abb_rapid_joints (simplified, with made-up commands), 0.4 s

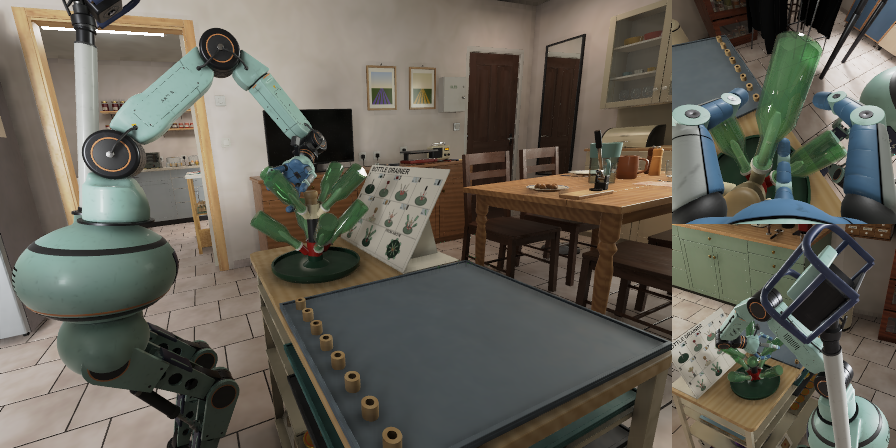R joints 16 33 100 -42 85 -98, 289 -271 231, -71 -52 -48, -41 85 -33, 79, tips 0 -53 147, 39 23 146, -39 22 146. Torso joints 232. Base. Camera -122 -999 344, 59 77 -23, 78 -62 -6
MoveAbsJ [15.7,33.4,100.3,-42.3,85.4,-97.8], v10, fine, tool0;
g_MoveTo 78.9;
Set_thumb [0.0,-52.6,146.8];
Set_index [38.6,22.7,146.4];
Set_middle [-38.9,22.3,146.2];
Set_torso [231.5];
Set_base [0.0,0.0,0.0];

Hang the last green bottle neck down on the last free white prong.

MoveAbsJ [15.3,33.0,100.0,-42.1,86.1,-98.1], v10, fine, tool0;
g_MoveTo 84.8;
Set_thumb [0.0,-51.2,146.8];
Set_index [43.6,24.7,146.4];
Set_middle [-43.9,24.9,146.1];
Set_base [0.0,-0.2,0.0];
